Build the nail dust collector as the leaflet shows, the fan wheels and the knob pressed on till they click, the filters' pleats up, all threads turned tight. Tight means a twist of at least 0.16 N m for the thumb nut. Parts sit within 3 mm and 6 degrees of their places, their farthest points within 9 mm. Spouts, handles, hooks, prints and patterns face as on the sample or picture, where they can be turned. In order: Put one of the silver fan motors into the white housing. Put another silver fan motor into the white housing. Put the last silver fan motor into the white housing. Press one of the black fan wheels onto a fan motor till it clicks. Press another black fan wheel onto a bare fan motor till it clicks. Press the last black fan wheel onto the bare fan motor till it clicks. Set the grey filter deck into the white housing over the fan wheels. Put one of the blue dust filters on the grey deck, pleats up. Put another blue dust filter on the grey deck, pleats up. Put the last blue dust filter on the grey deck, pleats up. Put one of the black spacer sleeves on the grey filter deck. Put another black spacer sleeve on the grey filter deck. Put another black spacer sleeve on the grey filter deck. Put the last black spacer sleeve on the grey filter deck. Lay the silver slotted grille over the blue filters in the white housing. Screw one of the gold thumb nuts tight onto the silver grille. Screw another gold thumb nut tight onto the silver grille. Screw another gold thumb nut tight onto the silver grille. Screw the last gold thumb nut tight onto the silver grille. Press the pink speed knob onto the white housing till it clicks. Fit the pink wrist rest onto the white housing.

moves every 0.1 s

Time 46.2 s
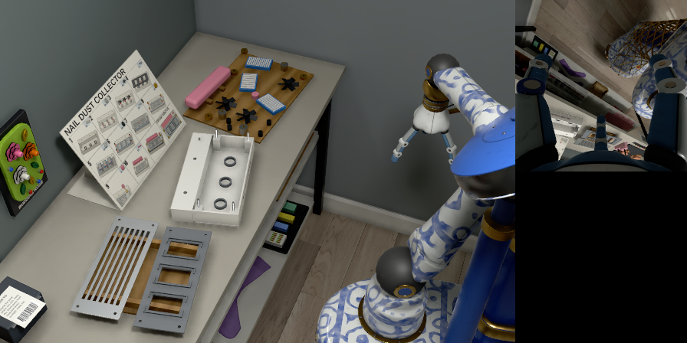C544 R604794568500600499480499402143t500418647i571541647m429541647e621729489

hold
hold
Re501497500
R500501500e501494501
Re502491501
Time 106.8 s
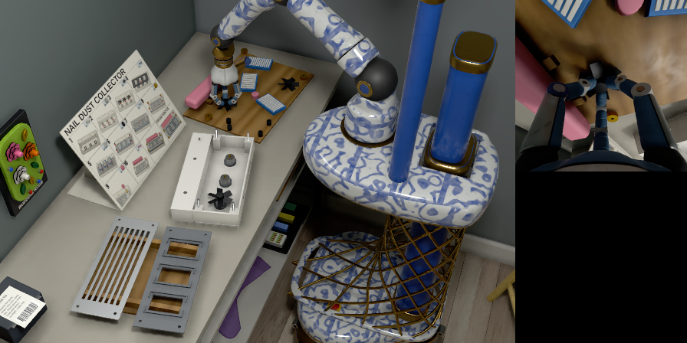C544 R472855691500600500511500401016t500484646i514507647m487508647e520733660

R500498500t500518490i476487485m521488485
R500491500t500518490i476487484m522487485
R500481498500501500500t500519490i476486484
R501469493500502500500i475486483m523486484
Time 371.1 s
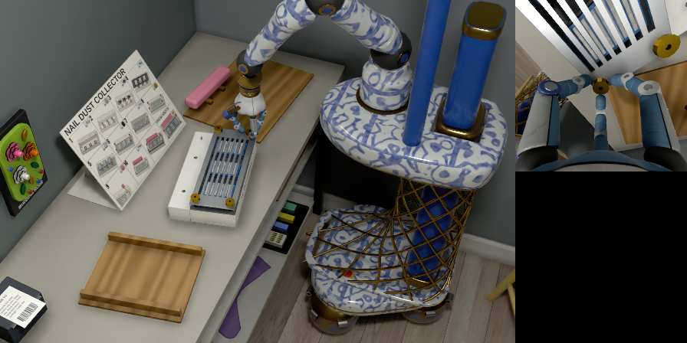C544 R494839636500600500465500594034t500475646i522512647m478512647e540712616

R500500500500439499500
R500500500501439499500
R500499499501439500500
R500500500501439500500m499501500e498495518
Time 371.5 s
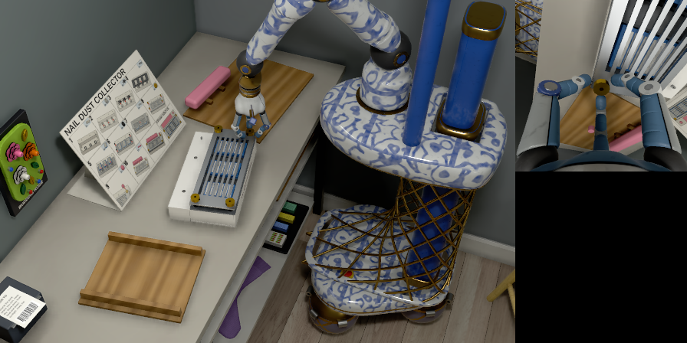C544 R494839636499600500405499531035t500475646i522513646m478512647e539708625

R500500500501439499500
R500500499501439499500
R500499500500439499500
R500499501500440499500
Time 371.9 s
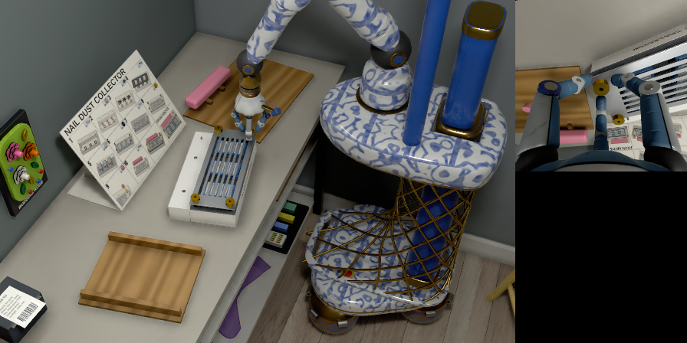C544 R494839636500600500416500445036t500475646i522513646m477513647e538707633

R500500500501440500500
R500500500501439500500e499500516
R501500500501439499500
R500500500501439499500
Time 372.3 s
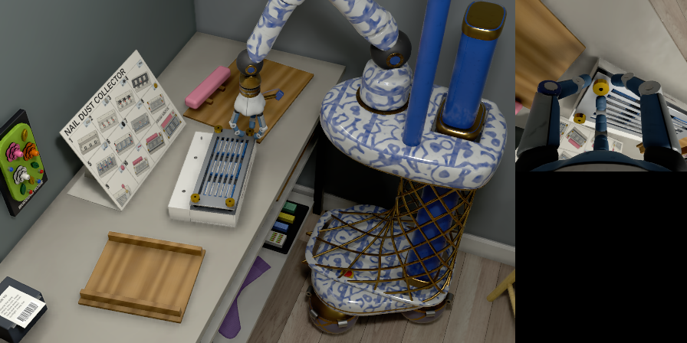C544 R494839636500600500490500400036t500475646i522513646m477513647e537707641

R500500500501439500500
R500500500501439500500
R501500500501439500500
R500500500501443500500
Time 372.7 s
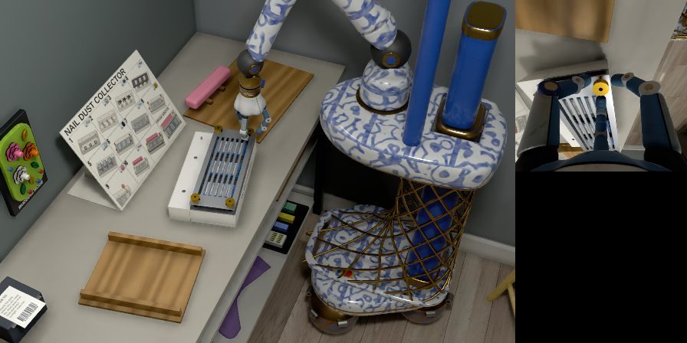C544 R494839636500600500572500430036t500475646i522513646m477513647e537707650

R500500500500464500500
hold
hold
hold
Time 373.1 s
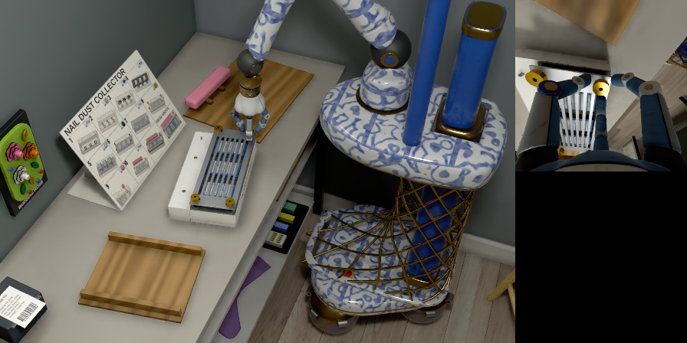C544 R494839636500600500585500447036t500475646i522513646m477513647e536708653

R500500500501475500500t500505500i495497500m505497500e499501504
R500499500501450499500t500510500i491494500m510494500
R500499500501440499500t500511500i490494500m511494500
R500500501500448500500t500502499i496498498m504498498
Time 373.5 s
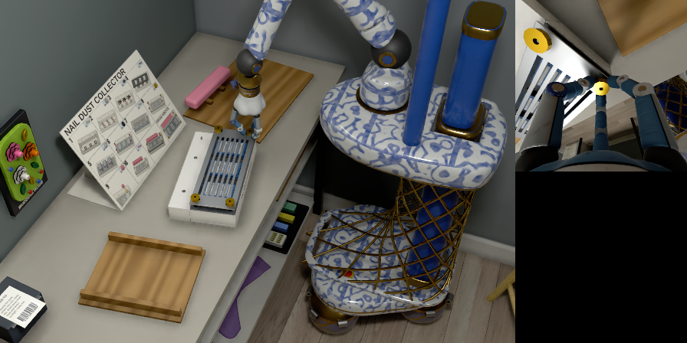C544 R494839636500600500599500511021t500482647i516510648m484509648e536709658

R500500500500489500500t500505497i492495495m508496495e500502510
R500500500499533500500t500510494i487491491m514492491
R500499500499556500500t500512494i485491491m516491491
R500499500499562501500
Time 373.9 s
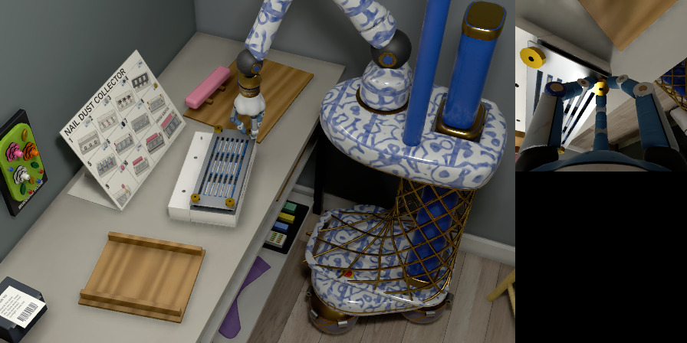C544 R494839636500600500597500477020t500482646i515509646m485509646e536709658

R500499500499562500500i486492492m514492492
R500498501499561500500
R500498501500561500500
R500498500500561500500
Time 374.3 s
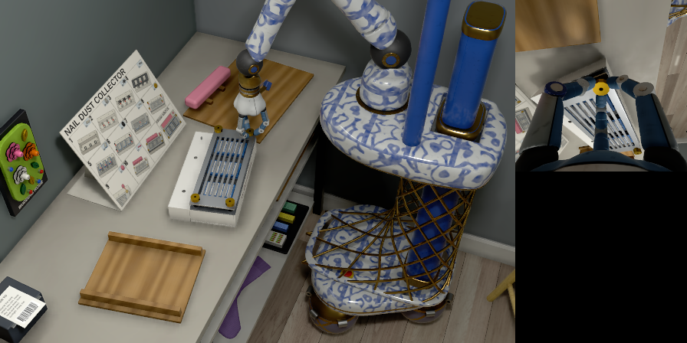C544 R494839636500600500532500405020t500482645i515509646m485509646e537707649

R500498500499561500500
R501498501499562501500
R501498501499561501500e503498478
R501498500499561500500
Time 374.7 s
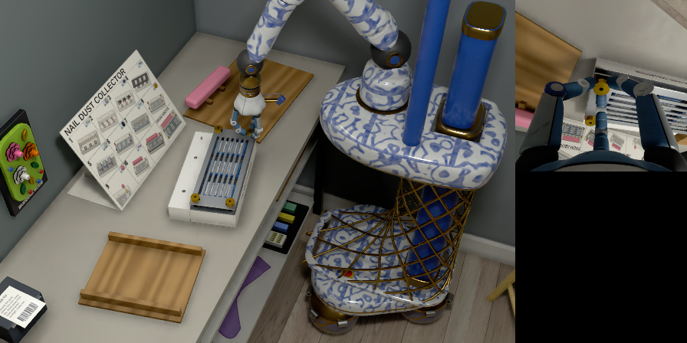C544 R494839636500600500446500416020t500483645i515509646m485509646e537707641

R500498500499561500500
R501498501499561500500
R501498501499561500500
R501498500499561500500
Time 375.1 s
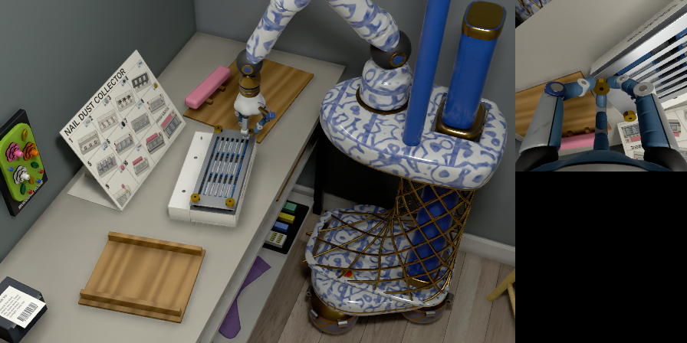C544 R494839636500600500401500490020t500483645i516509646m485509646e538707633

R501498500500561501500i485491492m514490492
R501498500500561501500
R501498500499561500500
R500498501499561500500
